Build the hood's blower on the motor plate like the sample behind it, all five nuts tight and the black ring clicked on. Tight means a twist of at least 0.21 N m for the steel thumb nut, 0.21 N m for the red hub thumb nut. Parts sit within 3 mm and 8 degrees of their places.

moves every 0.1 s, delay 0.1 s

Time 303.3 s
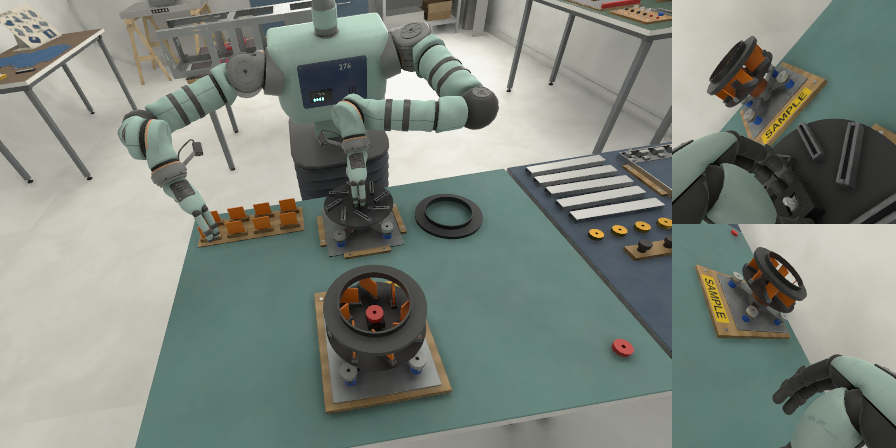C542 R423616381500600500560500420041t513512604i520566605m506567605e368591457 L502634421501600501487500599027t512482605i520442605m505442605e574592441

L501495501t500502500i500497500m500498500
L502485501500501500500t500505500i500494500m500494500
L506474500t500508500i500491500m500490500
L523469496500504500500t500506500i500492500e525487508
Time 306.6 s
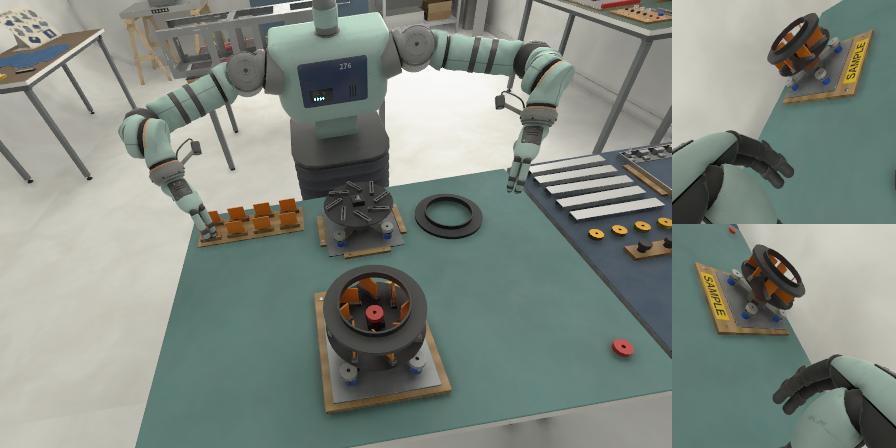C542 R420616384500600500558500418041t513512604i520566605m506567605e368591460 L585615400500600500541500591046t512490605i520431605m506431605e622586490

B495523445
B494526436
B494528431
L500499500 B494529429
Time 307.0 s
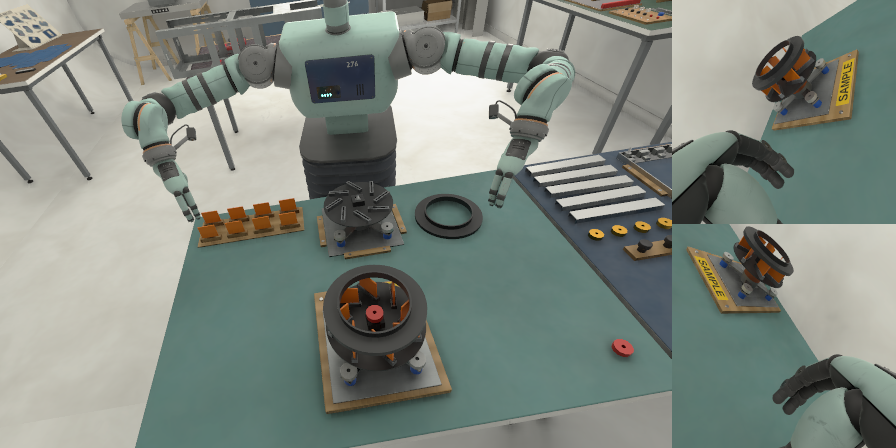C542 R407615401500600500543500409041t513512604i520566605m506567605e368591483 L573615389500600500556500583046t512490605i520431605m506431605e624586472

B494529431
B494526437
B495522446
B496518457
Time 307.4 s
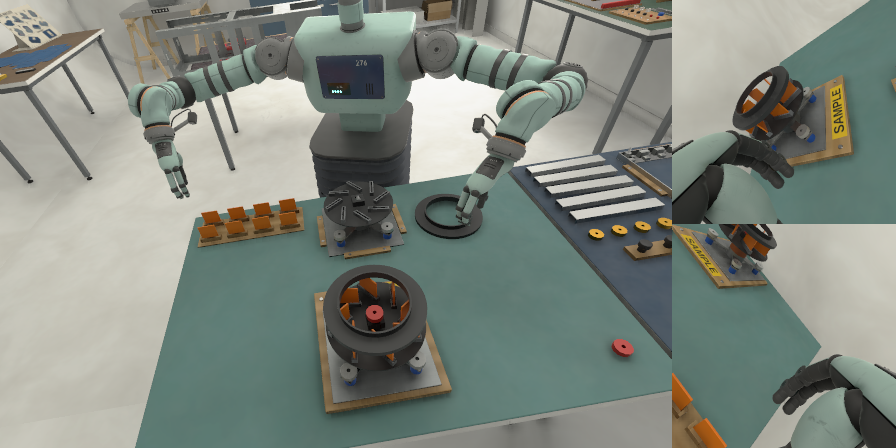C542 R396615423500600500524500403041t513512604i520566605m506567605e375591512 L556616378500600500572500570046t512490605i520431605m506431605e622586448

B498512471
B499505487
hold
hold
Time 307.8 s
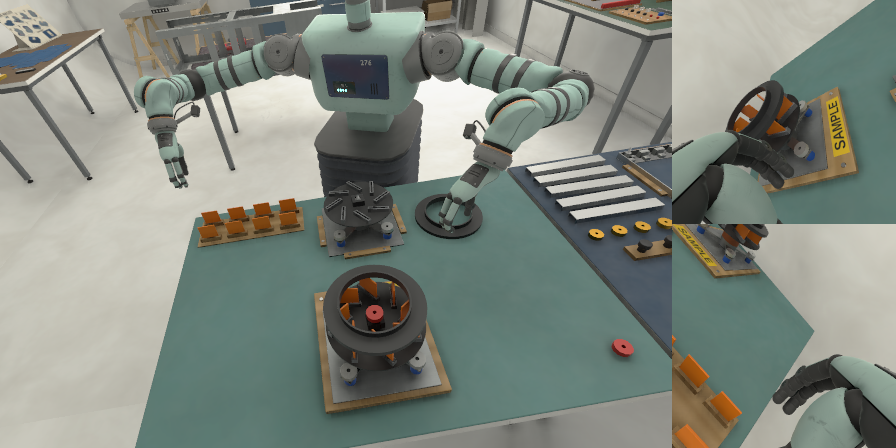C542 R394615432500600500516500401041t513512604i520566605m506567605e379591525 L549616375500600500577500564046t512490605i520431605m506431605e620586438

hold
hold
hold
hold
